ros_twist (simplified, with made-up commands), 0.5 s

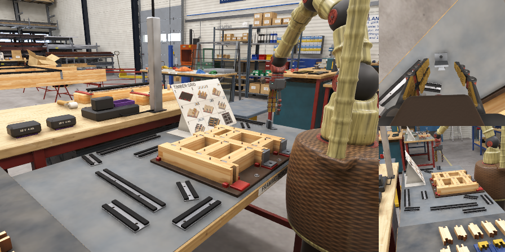R 568 -323 109, -1 1 -100, -89 45 1, 68. Base. Camera -354 927 436, 78 -56 -27, -58 -81 0

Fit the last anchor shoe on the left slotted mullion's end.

twist: {linear: {x: 0.001, y: 0.000, z: -0.028}, angular: {x: 0.00, y: 0.00, z: 0.00}}
gripper: {position: 0.068}
cmd_vel: {linear: {x: 0.000, y: 0.000}, angular: {z: 0.000}}
